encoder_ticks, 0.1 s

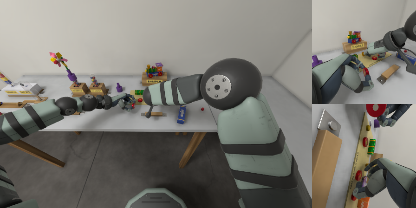R joints 132 -13 38 90 40 9 -39, 600 -9 14, 39 -48 -79, 78 63 0, 23, tips 13 15 91, 14 64 92, 5 36 62, -8 34 56. L joints 108 60 64 108 13 -13 -32, 522 111 42, -15 -76 -63, -96 26 -10, 13, tips 14 -21 91, 15 -56 92, 6 -38 53, -8 -35 47. Torso joints 540. Base. Head 0 47. Camera 135 1 473, 68 0 -73, 0 -100 0
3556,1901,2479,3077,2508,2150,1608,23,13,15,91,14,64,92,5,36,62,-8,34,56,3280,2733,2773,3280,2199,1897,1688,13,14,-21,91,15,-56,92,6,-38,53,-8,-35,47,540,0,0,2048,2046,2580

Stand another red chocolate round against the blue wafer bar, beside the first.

3535,1907,2491,3074,2523,2169,1600,23,13,14,91,14,64,92,5,36,61,-9,34,56,3278,2732,2772,3280,2197,1898,1687,0,15,-25,90,15,-52,90,6,-38,53,-8,-35,47,541,0,0,2048,2045,2580
